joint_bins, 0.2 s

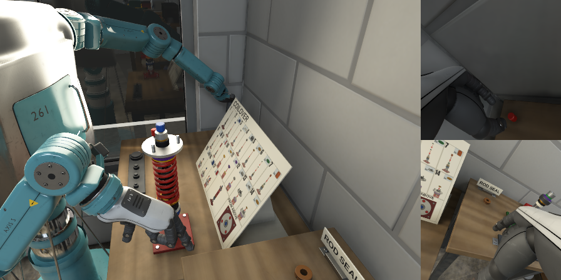R joints 17 17 -5 134 17 -102 23, 439 -220 920, 0 14 -99, 100 -4 0, 72, tips 15 -12 123, 16 105 124, 6 44 74. L joints 80 55 -121 50 62 -32 96, 540 612 766, 10 -6 -99, -46 -89 0, 16, tips 15 -25 124, 15 -69 126, 6 -44 74. Torso joints 303. Base. Camera 573 -535 1329, -10 85 -51, 99 12 0

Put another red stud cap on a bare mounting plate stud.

128 128 128 128 128 128 128 190 128 128 128 128 128 128 128 128 128 112 113 133 102 142 137 117 44 128 128 128 128 128 128 128 128 128 128 128 128 128
